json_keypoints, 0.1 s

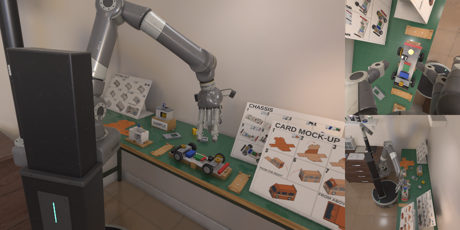R 223 -500 214, 14 -30 -94, -95 24 -22, 70, tips 0 -48 174, 30 125 157, 0 46 176, -30 124 157. Base. Camera -641 -450 539, 93 15 -33, 19 -98 7
{"arm": {"points": [205.8, -463.6, 327.6, 265.5, -510.5, 224.3, 180.1, -489.1, 204.6], "thumb": [0.0, -47.7, 174.2], "index": [30.3, 124.9, 156.8], "middle": [0.0, 45.8, 176.2], "ring": [-30.3, 124.3, 156.9]}, "base": [0.0, 0.0, 0.000]}

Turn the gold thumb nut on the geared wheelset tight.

{"done": true}
